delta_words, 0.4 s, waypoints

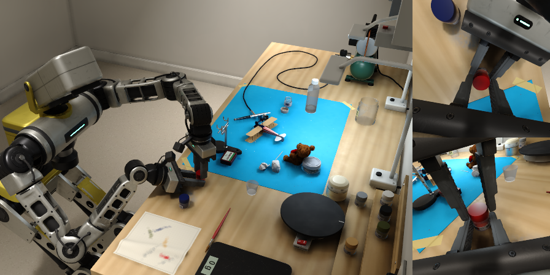R -18 921 1117, 89 37 28, 31 0 -95, 29. L -13 889 1119, 0 100 1, -48 -1 88, 31. Camera 935, 0 56 83, 100 -1 0

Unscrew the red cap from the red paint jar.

R down 2 near 1 tipaway 0 close 29 L right 0 ccw 46 close 31
